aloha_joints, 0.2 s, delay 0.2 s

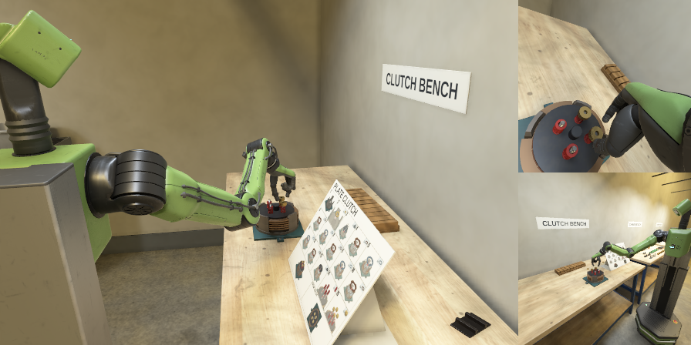R joints 46 32 67 -87 38, 625 -506 138, 1 0 -100, 55 -84 1, 19, tips 15 23 124, 15 70 125, 6 43 74, -10 41 66. Torso joints 730. Base. Camera -617 -366 646, 95 -5 -32, -6 -100 -5
[0.802, 0.566, 1.167, -1.510, 0.670, 0.20, 0.015, 0.023, 0.124, 0.015, 0.070, 0.125, 0.006, 0.043, 0.074, -0.010, 0.041, 0.066, 0.730, 0.000, 0.000, 0.000]

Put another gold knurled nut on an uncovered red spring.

[0.813, 0.569, 1.174, -1.528, 0.662, 0.20, 0.015, 0.023, 0.124, 0.014, 0.071, 0.125, 0.006, 0.044, 0.074, -0.010, 0.041, 0.065, 0.730, 0.000, 0.000, 0.000]
